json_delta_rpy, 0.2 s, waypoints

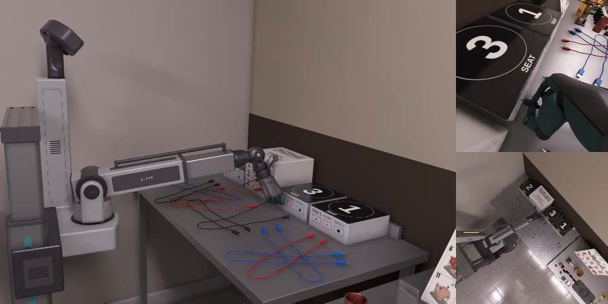R 794 -115 33, 35 33 -88, 11 -94 -31, 0, tips 17 36 103, 19 58 102, 7 32 70, -8 28 64, -17 31 57. Base. Camera -127 -1646 683, 40 89 -24, 92 -40 3

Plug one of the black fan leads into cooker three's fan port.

{"arm": {"position": {"x": 4.3, "y": 1.5, "z": -0.5}, "rotation": {"roll": 0.0, "pitch": 0.1, "yaw": 0.1}, "thumb": {"thumb_x": 3.0, "thumb_y": 20.5, "thumb_z": -13.0}, "index": {"index_x": 4.9, "index_y": -19.8, "index_z": -14.9}, "middle": {"middle_x": -0.2, "middle_y": -0.3, "middle_z": -0.1}, "ring": {"ring_x": -0.1, "ring_y": 0.1, "ring_z": -1.4}, "little": {"little_x": 0.4, "little_y": 0.0, "little_z": 0.7}}}
